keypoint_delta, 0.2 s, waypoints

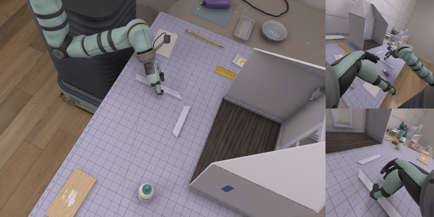R 78 792 480, 47 88 -1, -3 0 -100, 22, tips 14 15 91, 14 63 91, 5 37 62. L 85 631 795, -72 51 -46, -56 -5 83, 81, tips 13 10 103, 18 -89 104, 3 -89 105. Camera 834, 9 89 44, 100 -10 0

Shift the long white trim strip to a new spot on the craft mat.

R493501522502501485491501486t501500500i500500500m500500499 L500500500500500499500500499
